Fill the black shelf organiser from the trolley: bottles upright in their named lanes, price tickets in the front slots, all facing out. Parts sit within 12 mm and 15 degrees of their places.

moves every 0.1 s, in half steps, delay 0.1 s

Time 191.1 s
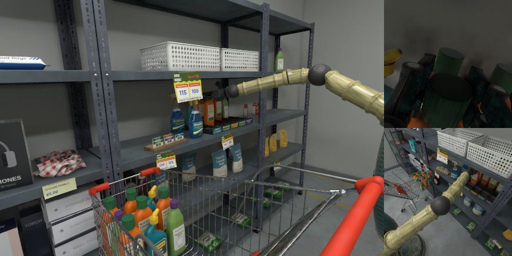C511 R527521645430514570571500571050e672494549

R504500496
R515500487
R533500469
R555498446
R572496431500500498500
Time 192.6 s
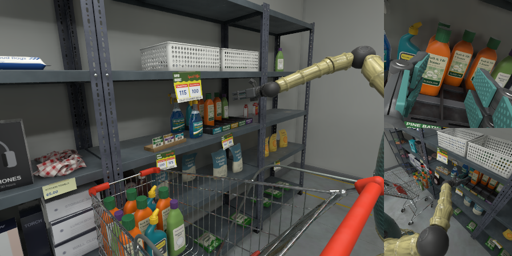C511 R574520599436516575576500565057e725472545

R581486422491534495500
R570490435493524495500
R548496455496516496500
R528500473
hold
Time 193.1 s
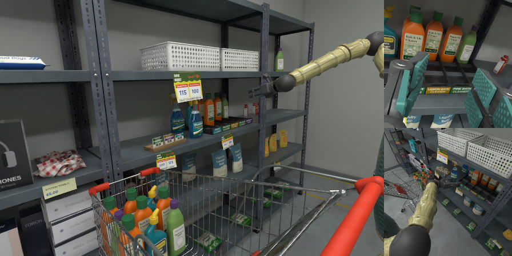C511 R596516578460524589591500541057e730459533

R502498500
R500498500
hold
hold
R500500500
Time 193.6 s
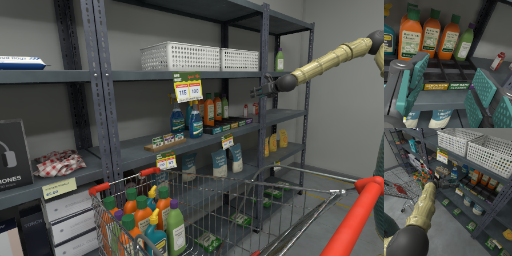C511 R597516576461524589592500540057e731458532

B500500504
B500500513
B500500524
R496500498 B500500534
B500500543
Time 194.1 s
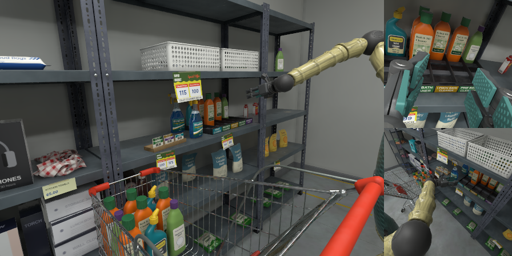C511 R588516571457524587590500545057e726458533

R498500496 B500500551
R498500496 B500500559
B500500566
R496498498 B500500571
B500500575
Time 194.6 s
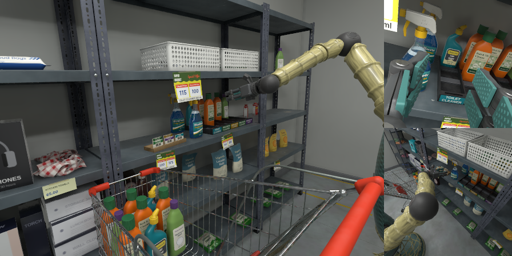C511 R555516547441524577579500561057e696458536

B500500577
B500500578
R502500498 B500500577
B500500575
B500500572
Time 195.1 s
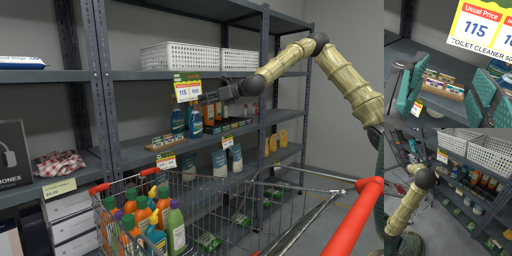C511 R513516494420524554556500583057e654458530

B500500567
B500500560
B500500553
R502498502 B500500545
B500500535
